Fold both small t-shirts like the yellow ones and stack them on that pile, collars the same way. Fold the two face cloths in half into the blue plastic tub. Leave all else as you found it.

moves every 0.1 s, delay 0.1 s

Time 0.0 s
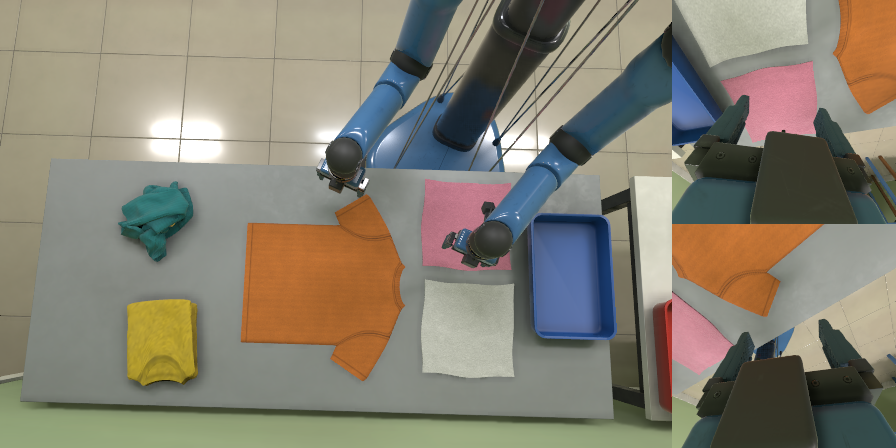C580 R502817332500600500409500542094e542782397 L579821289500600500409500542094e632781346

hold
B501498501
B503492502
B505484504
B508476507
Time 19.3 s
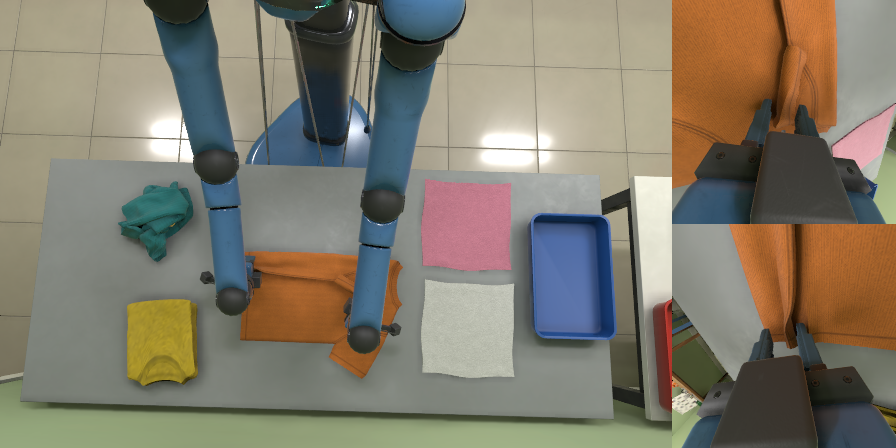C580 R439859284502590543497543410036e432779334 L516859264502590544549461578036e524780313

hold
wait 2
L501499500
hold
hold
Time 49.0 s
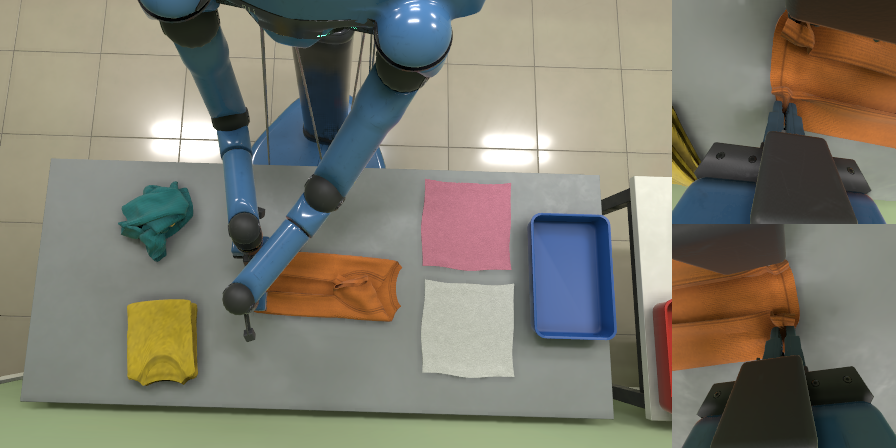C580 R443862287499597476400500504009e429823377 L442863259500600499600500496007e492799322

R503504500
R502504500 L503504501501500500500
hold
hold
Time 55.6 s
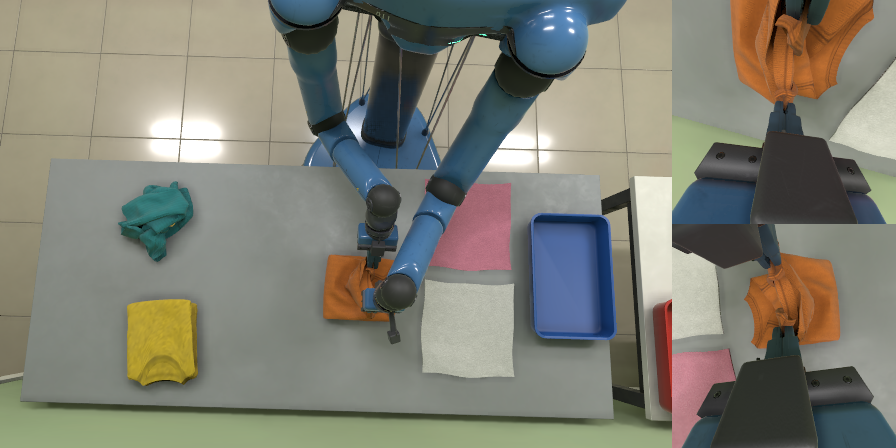C580 R522835283495584446400497504005e492823376 L521835255483598487598517495004e566811327

hold
hold
hold
hold
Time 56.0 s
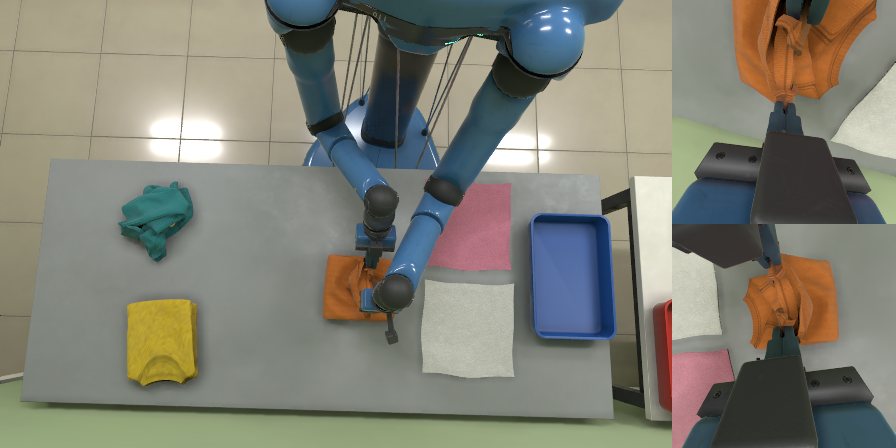C580 R522835282495584446400497504005e491823376 L521835255483598487598517495004e566811327

hold
hold
hold
hold
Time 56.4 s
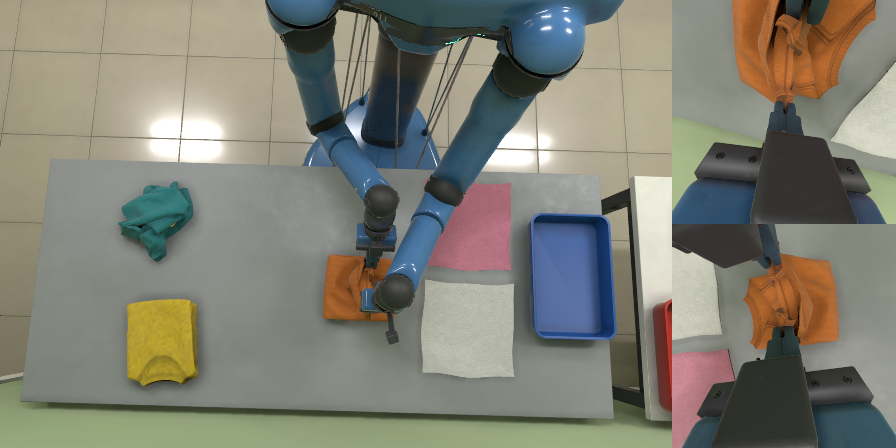C580 R522835282496584446400497504005e491823376 L521835255483598487598517495004e566811327

hold
hold
hold
hold
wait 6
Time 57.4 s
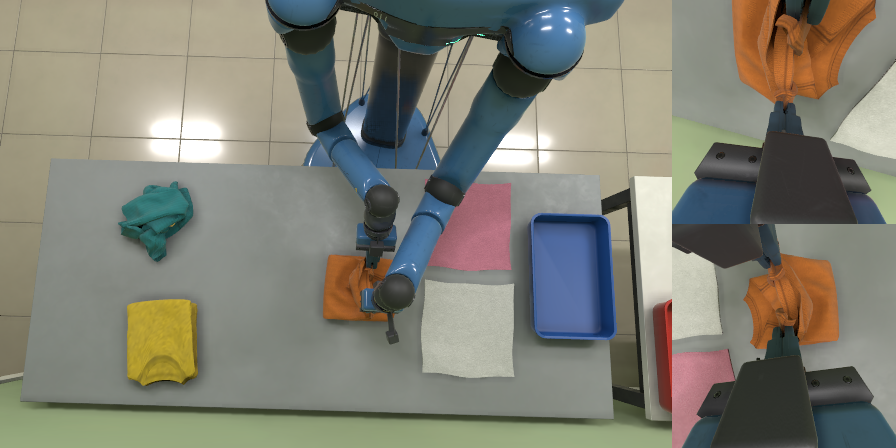C580 R522835283495584446400497504005e491823376 L521835255483598487598517495004e566811327

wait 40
R503502500501500501500 L503502500501500502500
R506504500501501502500 L506504500501500504500
R508505499502501502500 L508506499502501505500
R509507499502501502500 L509507500503501506500
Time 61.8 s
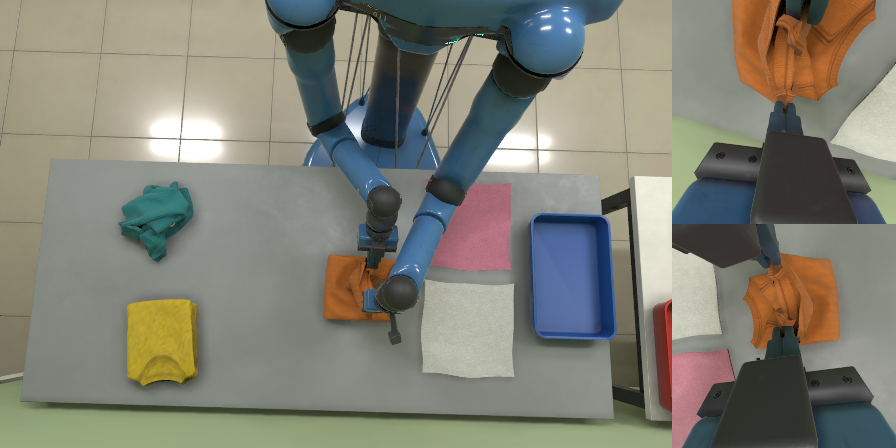C580 R523836282494585447400495504005e492823375 L522836255480597488598520496004e567811327

R510509499503501503500 L510509500503501508500
R510510499503501504500 L510510499502501509500
R510511499503502505500 L510511499503500509500
R509512500504502505500 L509513500503501510500
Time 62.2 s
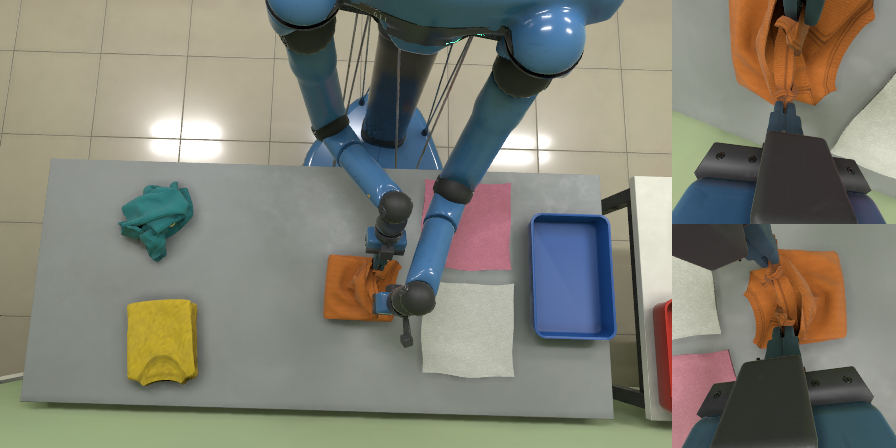C580 R527840282489586451401491506005e495822372 L526839255469595492595531495004e572813328

R509514500504501505500 L508514499503501510500
R508514500504502505500 L507514499503500510500
R506514500504502505500 L507515500503500509500
R505514500504501505500 L506514500503500509500
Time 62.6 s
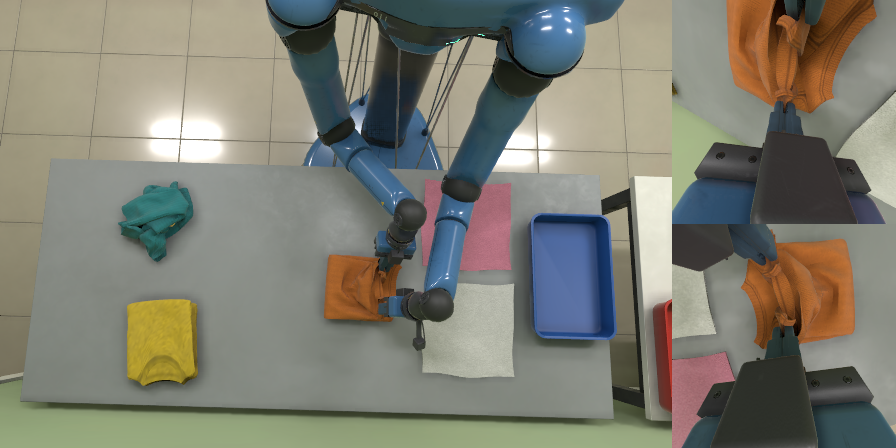C580 R531846282480588457402482508005e499821369 L530846254455589497589545496004e578815330

R504514500504501505500 L504513500503499508500
R503512500503501505500 L503512500503499507500
R502509500502501504500 L502510500503499506500
R502508501502501503500 L502508500502499505500
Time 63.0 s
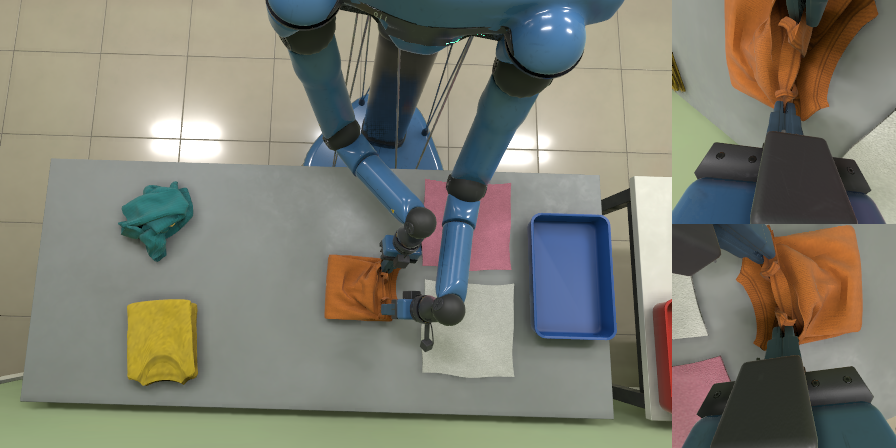C580 R533852281473588462404474509005e502819366 L532852254445583501583555499004e581816331

R501505501
L500501500
hold
hold
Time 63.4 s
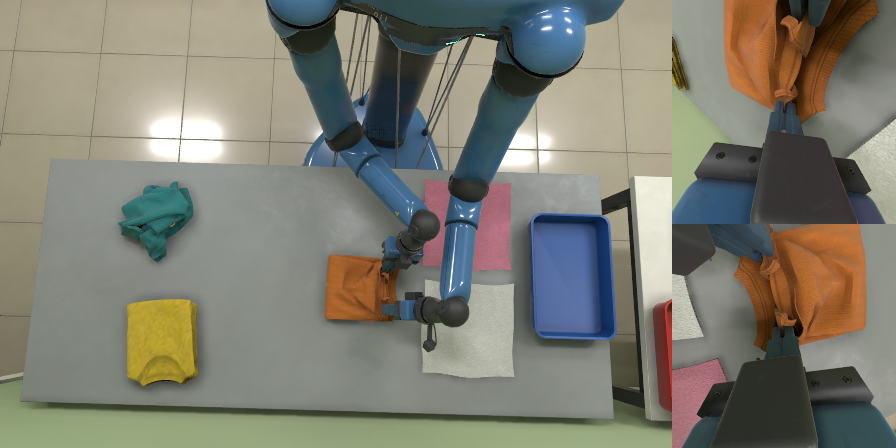C580 R533854282470588464405471509005e503819365 L532854254441581502581559501004e582816331

hold
hold
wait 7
L499500501
hold
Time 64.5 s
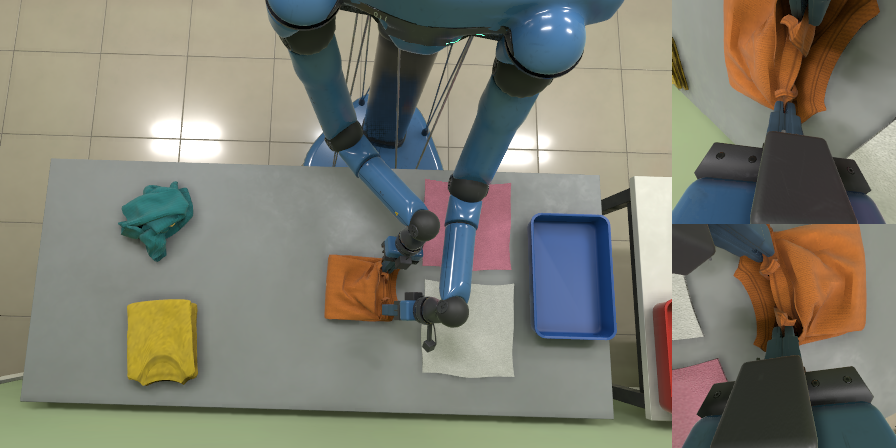C580 R533854282470588464405472509005e503819365 L532854254441581502581559501004e582816331

hold
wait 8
R501499500 L501500500500501499500
R502499500500500499510 L503500500500501499510
R503500500500500498508 L503500500500500498508
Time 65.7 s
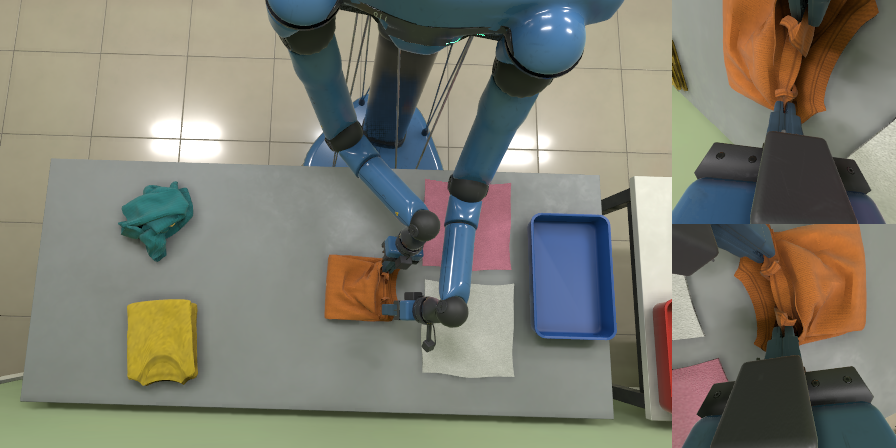C580 R533854282470588464404472509005e503819365 L532854254442581502581558500004e582816331

R504500500501500498528 L504500500500500498528
R504499500500500498500 L504499500500500497500
R504499500500500497500 L504499500500500496500
R504499501500499496500 L503498500500500495500
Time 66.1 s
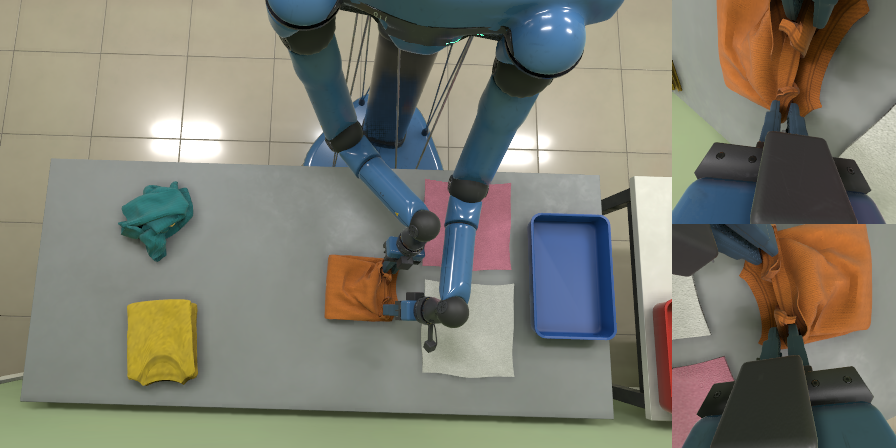C580 R535854282474589464404475509020e504819365 L534854254445583502583555500012e582816331

R504499500500499496500 L504498500500500495500
R503499500500499496500 L504498500500500495500
R504499500500499496500 L503498500499500495500
R503499500500499497500 L502498500
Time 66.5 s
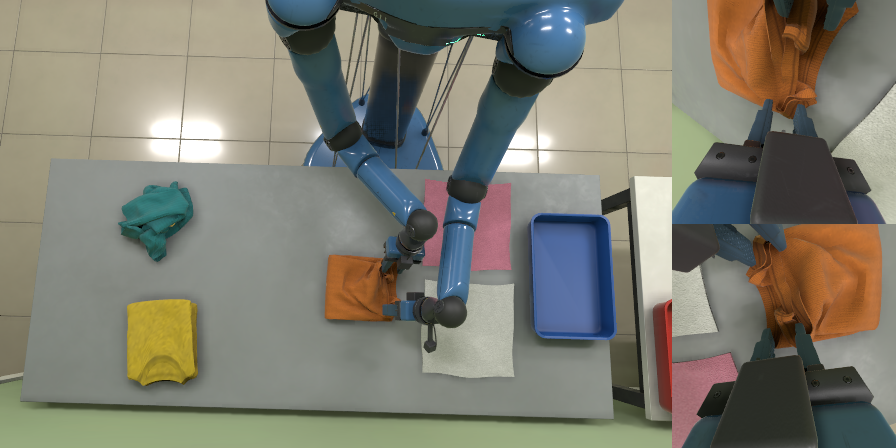C580 R537854282480591464402481507033e503819365 L536853254452587502587548500032e581816330

hold
hold
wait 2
L500500500500500499500
R500501500499500497500 L500501500500500495500
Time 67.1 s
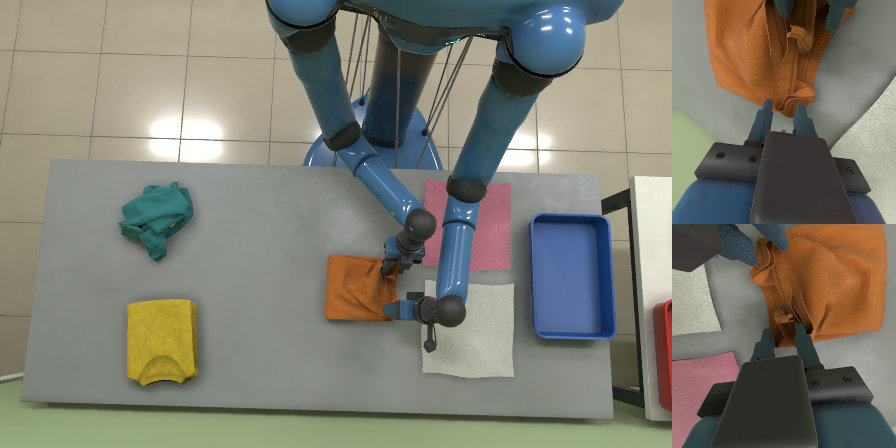C580 R537854281482591464402483507033e502819365 L536853254453588501588547500032e580815330

R500501500498499494500 L501502500500500490500
R501501501498498493500 L501502500500500488500
R502500501498498492500 L501501500500500488500
R503501500498499492500 L503502500500500489500
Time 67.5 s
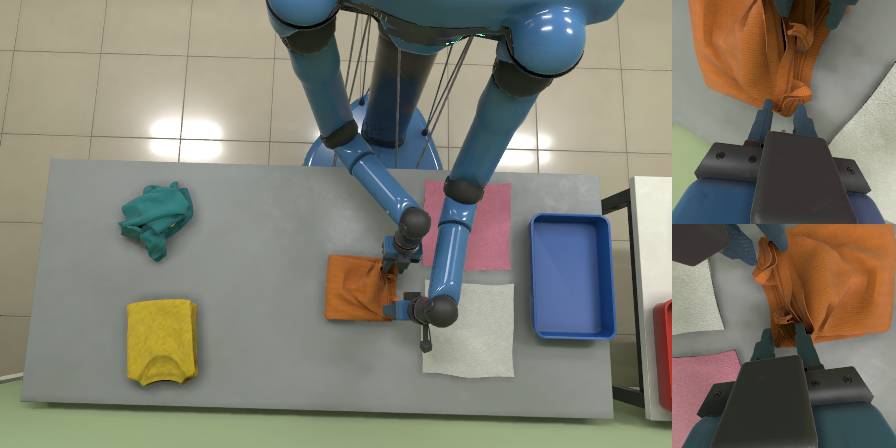C580 R538854282489592462401490506033e500820368 L536854254464593501593536500032e578815329

R505501500497499493500 L505502500500500491500
R506501500497498493500 L506502500500500493500
R508500500497498493500 L508502500500500494500
R511500499497499494500 L511502500500500496500
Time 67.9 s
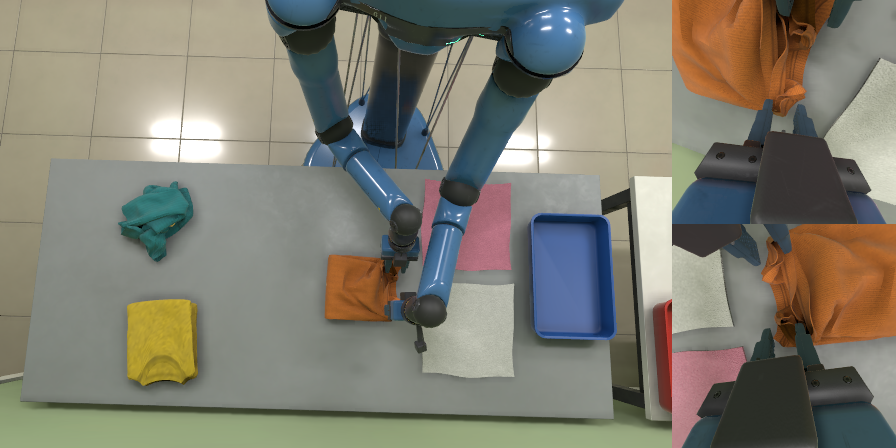C580 R540855282500591458400502503033e497822371 L538855254478598501598522500032e576814327

R514501500497499495500 L515501499499500497500
R515500500497499496500 L517499499
R515497500497499496500 L516497500
R512493500497499497500 L512493500
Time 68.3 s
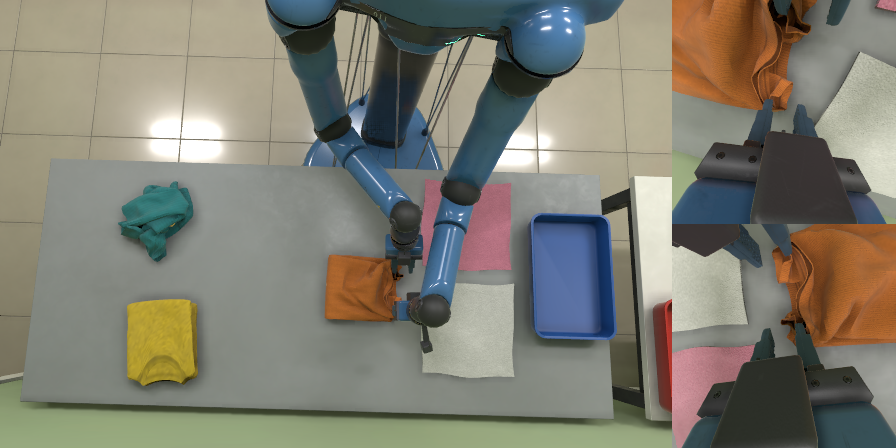C580 R545855281508588454401510502033e496822372 L544855253483598501598517500032e577814328

R509491500498500498500 L509490500
R503490500498500498500 L503489500
R498489501 L499489500
R495489502499500499500 L496488500
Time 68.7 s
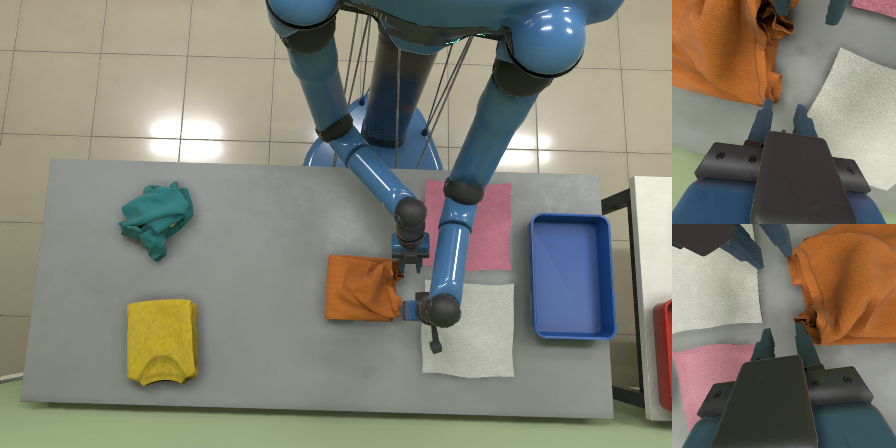C580 R549851281512586451401514500033e497822373 L548852253482598501598518500032e578814328

R493489502 L494488500501500501503
R491490502 L491489501
R490491502 L490490501500500501500
R493494501 L494494500
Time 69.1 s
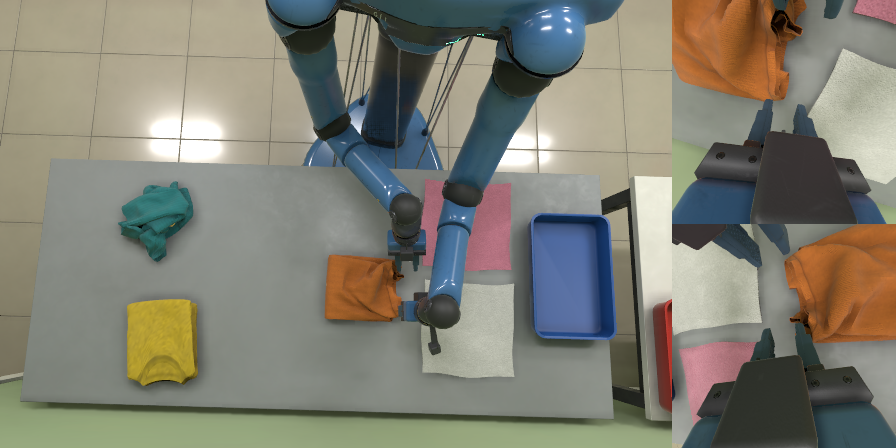C580 R546846282513586450401515500033e496822374 L546847253482598501598518500032e577813326

R498498500499500500500
R500500500
hold
hold
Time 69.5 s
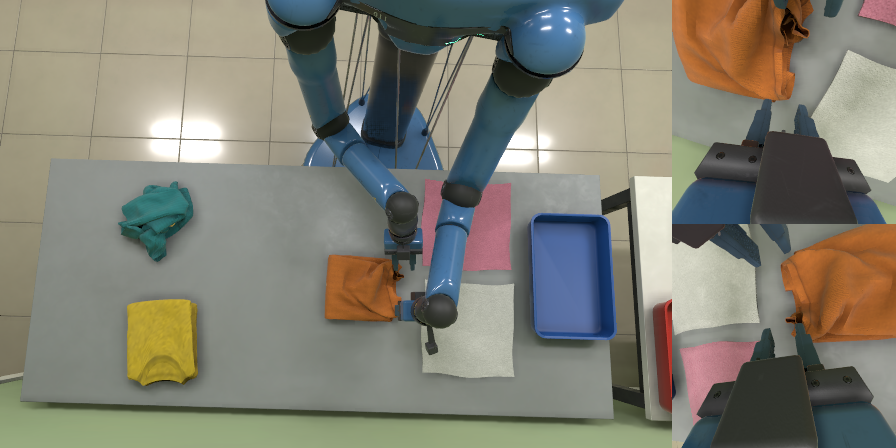C580 R544845282513585449401515500033e495823374 L544845253481598501598519500035e576813326

hold
R492498501502500501504 L491497501500501499500
R483496502503500502508 L482495501500501498505
R475495502504500502500 L474495502500500498500
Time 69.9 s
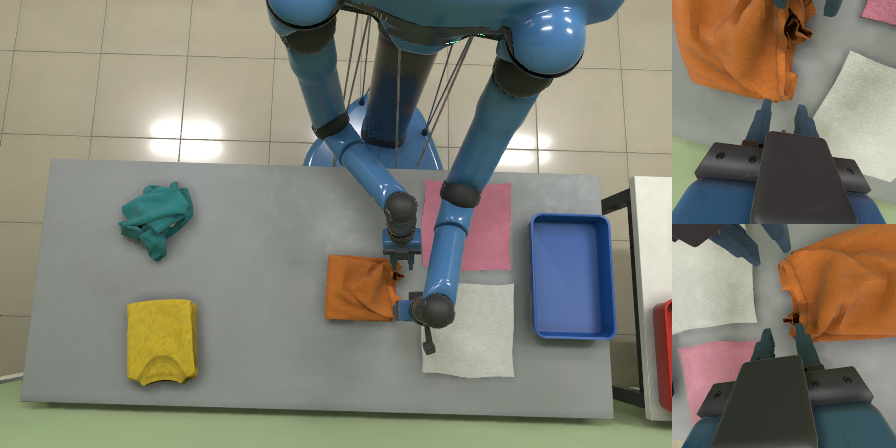C580 R541844283511587451401513501033e494823374 L541844254482598501598518499035e574812325

R470496502505500503511 L469495502499500497508
R466496502506500503500 L465496502499501496500
R463497503507500504503 L462497502500501496509
R462499503508500504500 L460499502500501496500
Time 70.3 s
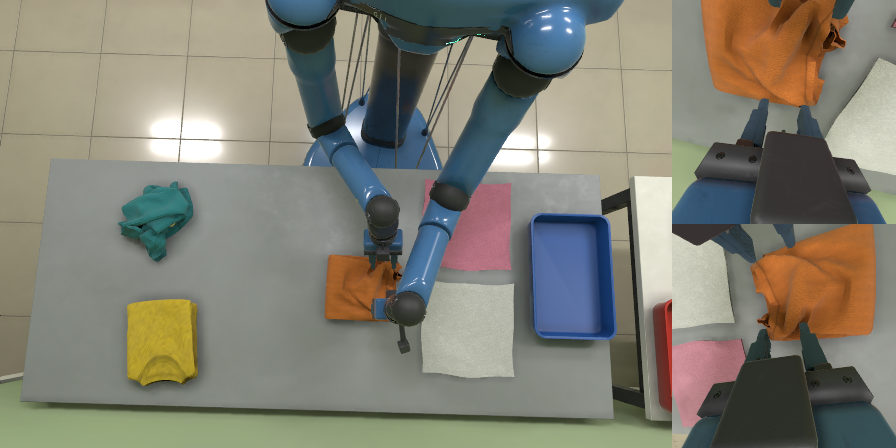C580 R528843284508590458400510501047e492823374 L528843254487599501599513498046e569810323

R461501503508501504500 L458500502499501496500
R461504503508501503500 L459503503499501496500
R463506503508501503503 L461506502499501496503
R466508502507500503500 L464508502500501496500
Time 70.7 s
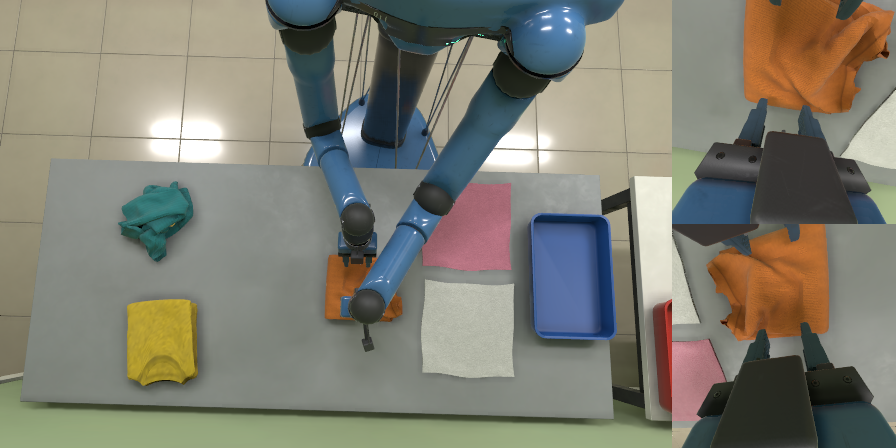C580 R511844285504595469400505503050e489823372 L509844256494600500600506497049e558804320

R470509502506500503500 L469508502500500496500
R476509502506501503500 L475507501500500497500
R482507502505501502500 L481506501499500498500
R490503501 L489504501
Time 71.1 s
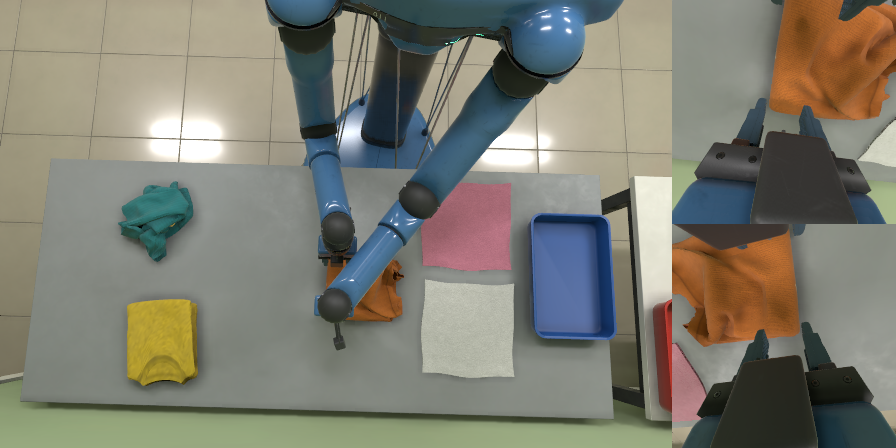C580 R499848286500598479400501504050e487822371 L496848256500600500600500496049e548796318

hold
hold
hold
R500504500500500499500 L501504500500500499500
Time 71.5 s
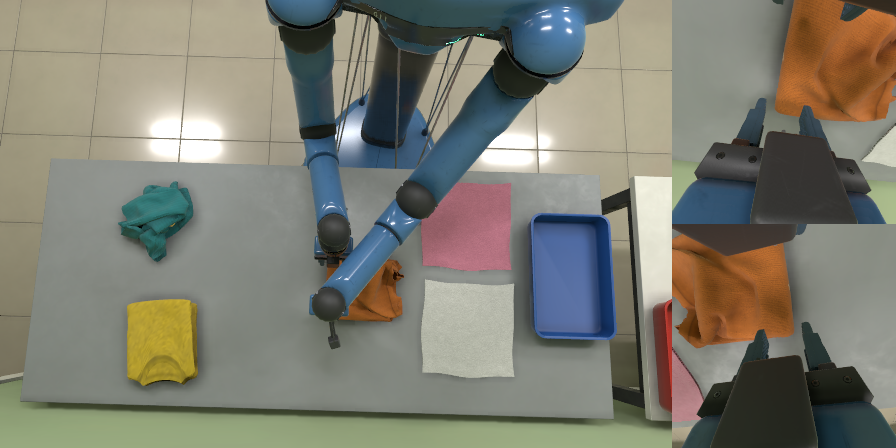C580 R497848286499598480400500504050e487822371 L495848256500600500600500496049e546795317

R500509500500499498500 L500509500500500498500
R500513500500499497500 L500513500500501498500
R501515500500500497500 L500515500500501497500
R502516499500500497500 L501516500500500497500
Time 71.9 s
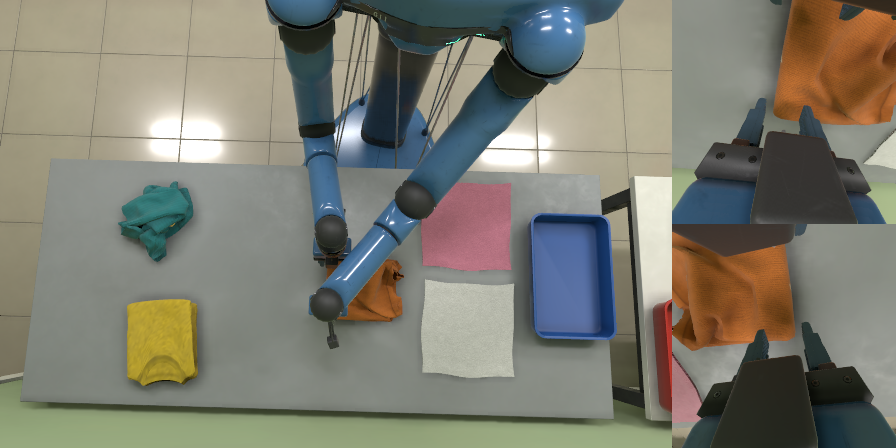C580 R497853286503598480400504503050e486823372 L495853256503600500600497496049e545794317

R501515499500500497500 L501516500500500497500
R500513500501500497500 L501514500500500497500
R501510500 L500510500
R501506500500500499500 L500505500500500499500
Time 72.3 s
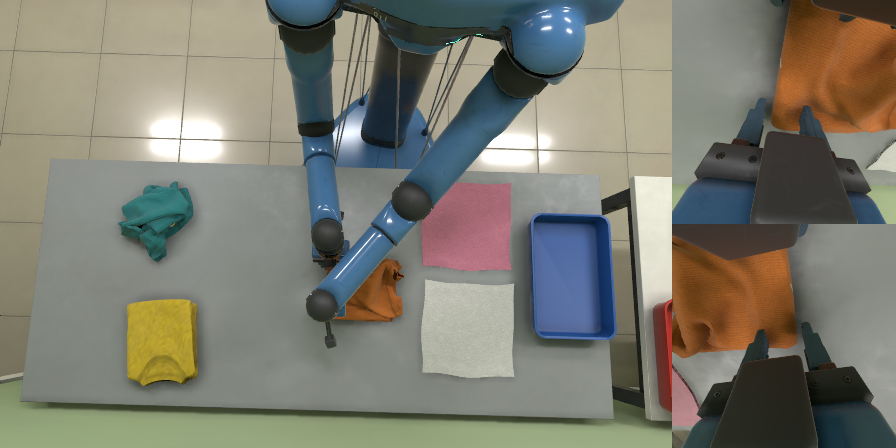C580 R498859286507598481400508503050e485823373 L495860256508600500600492496049e543791316

hold
hold
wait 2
R500500500 L500501500
R500501500
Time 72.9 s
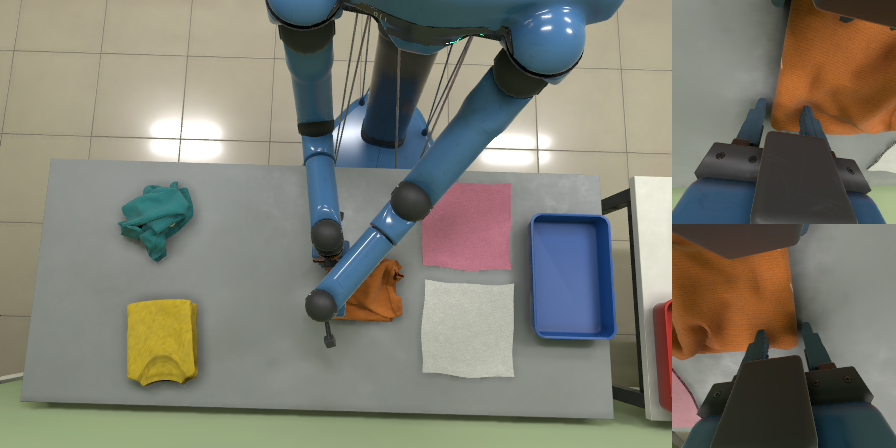C580 R498860286508598481400508503050e485823374 L495860256508600500600492496049e542791316

L500501500
R500501500 L501501500
L501501500
R500501500 L500502501
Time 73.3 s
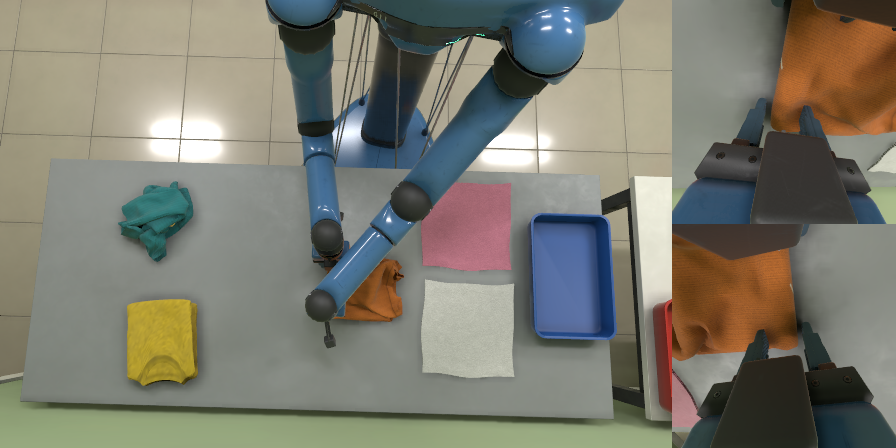C580 R498861285508598481400508503050e485823374 L495861256508600500600492496049e542791316

R500501500
R500502500 L500501500
hold
L501501500
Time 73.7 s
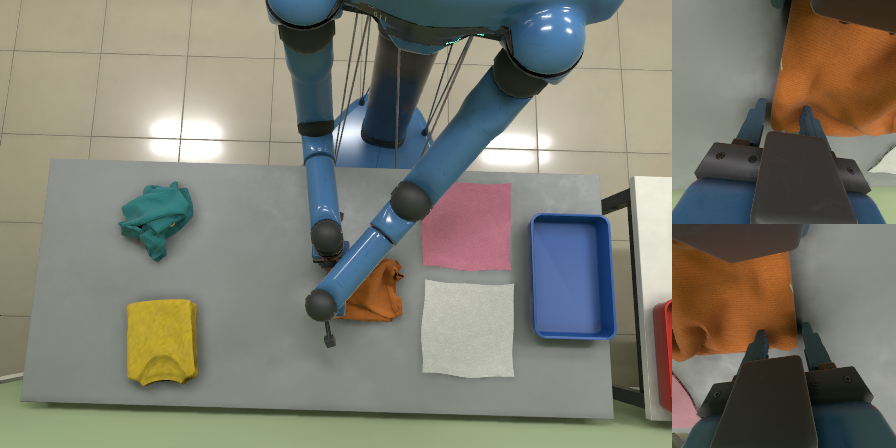C580 R498861285508598481400508503050e485823374 L495861256509600500600492496049e542790315

R500501499
R500501499500499500494 L500502500500500500494
R501501500
hold
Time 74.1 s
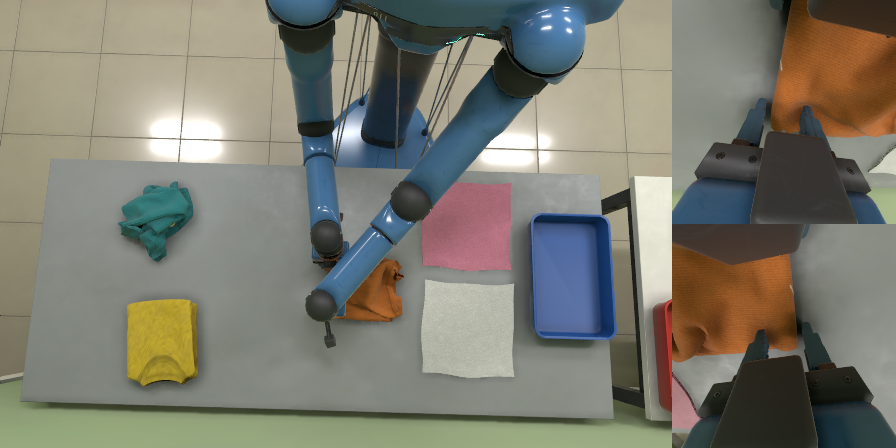C580 R498861285508598481400509502050e485823374 L495862256509600500600491496049e542790315

hold
hold
hold
R499501500
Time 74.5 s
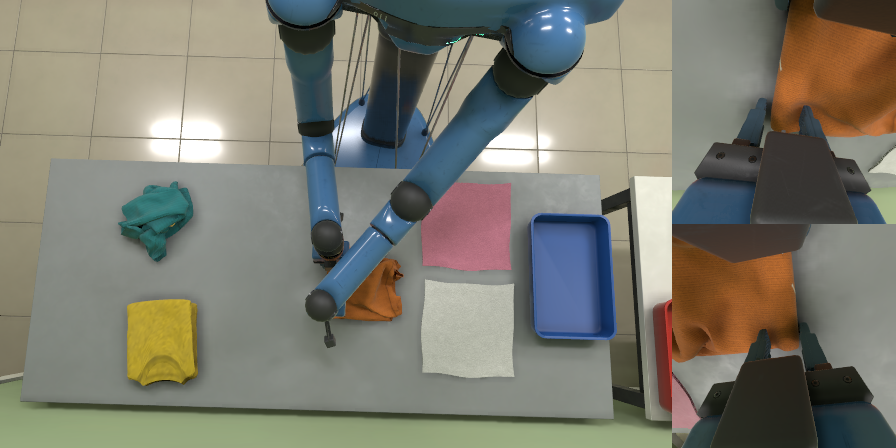C580 R498861285508598481400509502044e485823374 L495862256509600500600491496043e542790315

R499502500 L500501500
R500502499500501500492 L500501500500500500492
hold
L500502500
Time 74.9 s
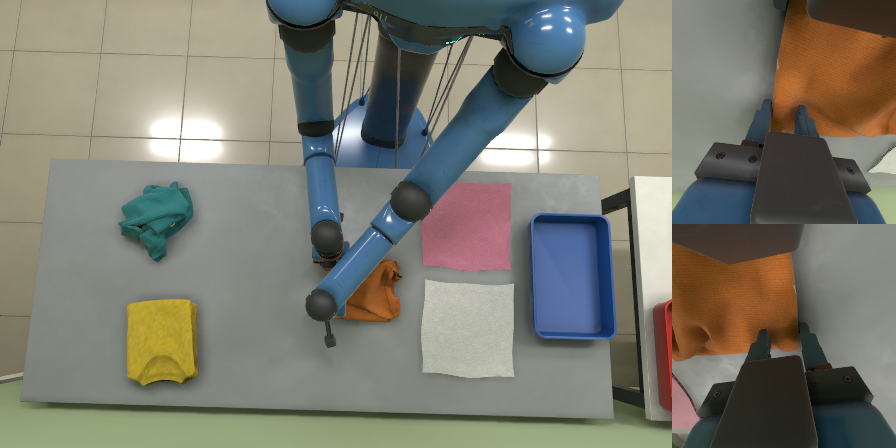C580 R498862285508598481400509503044e485823374 L495862256509600500600491496036e542790315

hold
R499501500500499500493 L499502500500500501493
R499502500
R500502500500500501492 L500502500500500500492
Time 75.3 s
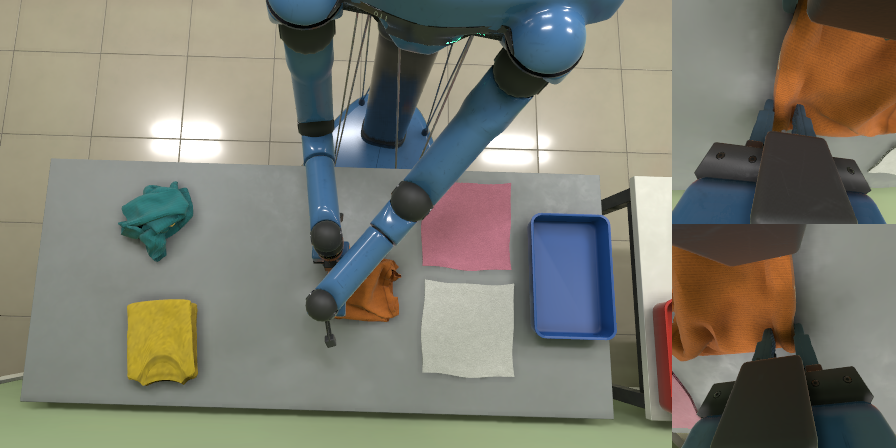C580 R498862285509598480400509502029e485823374 L495862256508600500600492496029e542790316

R500502500
R499503500500500500492 L500503500500500500491
hold
R499503500501500501492 L500503500500500500492
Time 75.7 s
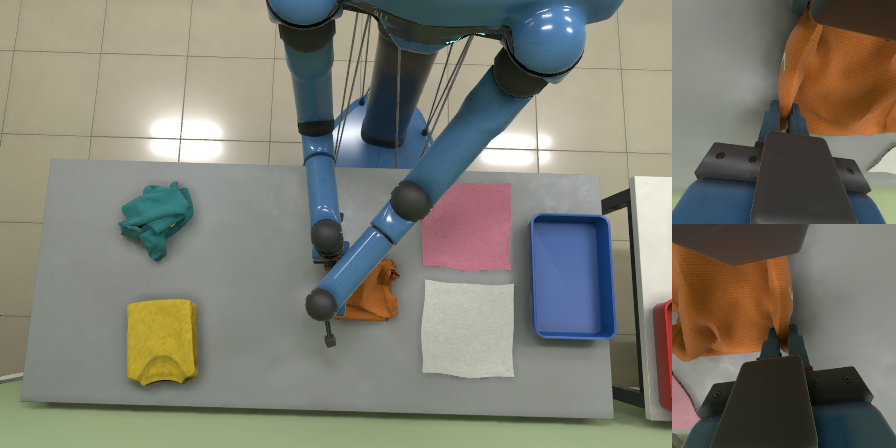C580 R498862285509598480400509502016e485823374 L495862256509600500600491496016e542790316

R499503500501500501493
R499504500501500500495 L499504500500500501494
R499503500500500500495 L499503500501500501494
R499503500500500500495 L500504500501500500495
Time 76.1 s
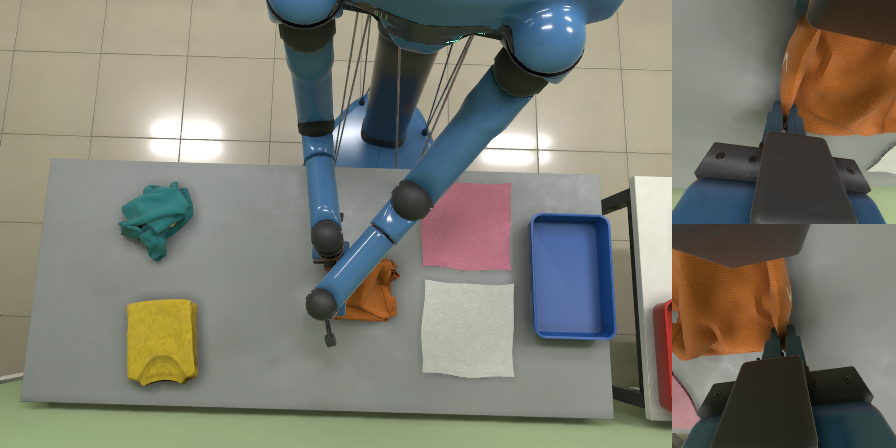C580 R498861285508598480400509502011e485823374 L495861256508600499600492496009e542791316

L500504500500500500495
L499503500500500500495
hold
hold
